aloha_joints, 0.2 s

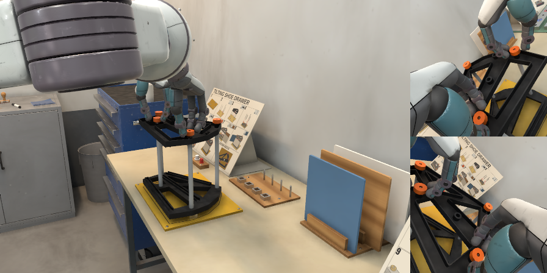R joints 129 52 -102 119 73 -56 42, 679 -108 281, 0 -2 -100, 85 52 -1, 28, tips 21 34 153, 34 82 155, 9 82 154. L joints 119 51 -90 124 67 -66 52, 644 74 281, -1 -1 -100, -89 46 1, 27, tips 21 -34 154, 34 -82 155, 9 -82 154. Torso joints 465. Base. Camera 330 -981 547, 40 87 -30, 91 -42 -1
[2.072, 0.889, -1.570, 2.167, 1.161, -1.154, 0.903, 0.23, 0.021, -0.034, 0.154, 0.034, -0.082, 0.155, 0.009, -0.082, 0.154, 2.248, 0.914, -1.788, 2.079, 1.269, -0.978, 0.737, 0.24, 0.021, 0.034, 0.153, 0.034, 0.082, 0.155, 0.009, 0.082, 0.154, 0.465, 0.000, 0.000, 0.000]

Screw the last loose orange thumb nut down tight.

[2.075, 0.827, -1.570, 2.202, 1.035, -1.372, 1.279, 0.23, 0.022, -0.034, 0.154, 0.034, -0.082, 0.155, 0.009, -0.082, 0.154, 2.209, 0.935, -1.753, 2.003, 1.526, -0.876, 0.246, 0.24, 0.021, 0.033, 0.153, 0.034, 0.083, 0.155, 0.009, 0.083, 0.154, 0.465, 0.000, 0.000, 0.000]
